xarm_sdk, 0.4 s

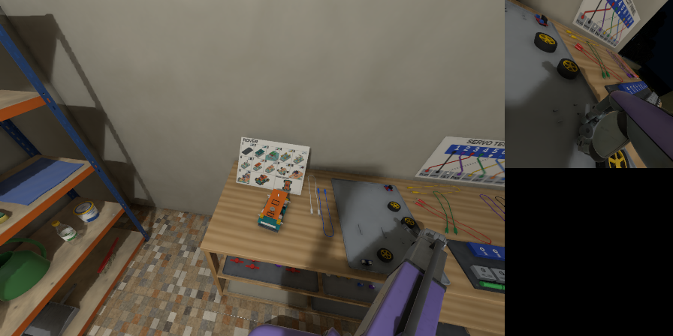R 574 -506 819, 0 0 -100, 54 -84 0, 21, tips 15 29 122, 24 63 123, 6 65 124, -9 31 78, -18 32 70. Base. Camera 39 184 1680, 75 13 -65, 17 -99 0
arm.set_servo_cartesian([574.1, -505.6, 819.4, -179.9, -0.2, 32.6])
arm.set_gripper_position(189)
arm.move_thumb(15.0, 28.6, 122.4)
arm.move_index(23.9, 63.4, 123.0)
arm.move_middle(6.3, 65.1, 123.5)
arm.move_ring(-8.7, 31.3, 78.1)
arm.move_little(-18.3, 32.1, 69.9)
base.move(0.0, 0.0, 0.0)

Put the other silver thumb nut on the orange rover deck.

arm.set_servo_cartesian([573.5, -506.2, 817.6, -179.8, -0.1, 32.5])
arm.set_gripper_position(27)
arm.move_thumb(17.0, 45.9, 116.7)
arm.move_index(22.9, 56.7, 121.3)
arm.move_middle(6.3, 55.8, 119.7)
arm.move_ring(-8.7, 30.3, 74.1)
arm.move_little(-16.3, 31.1, 65.9)
base.move(-0.2, 0.2, 0.0)
